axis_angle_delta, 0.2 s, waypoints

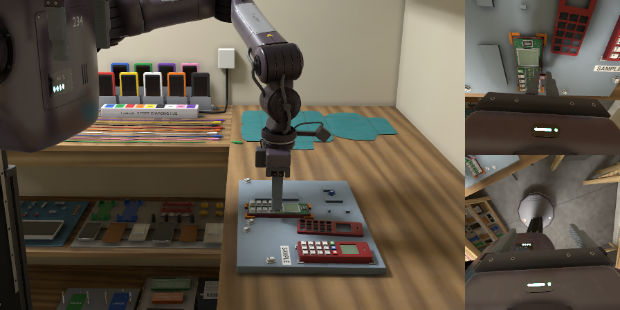R 229 -105 401, 0 0 -100, 0 -100 0, 110. L 463 205 54, 0 0 -100, 21 -98 0, 12. Base. Camera 697 -893 530, -27 91 -32, 96 29 0

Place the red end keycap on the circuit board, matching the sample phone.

right position: 0.1 -0.1 0.0
left position: 0.3 1.5 -0.9; rotation: -0.03 0.01 1.00 2.9; gripper: 1.0
base: 0.0 -0.1 0.0
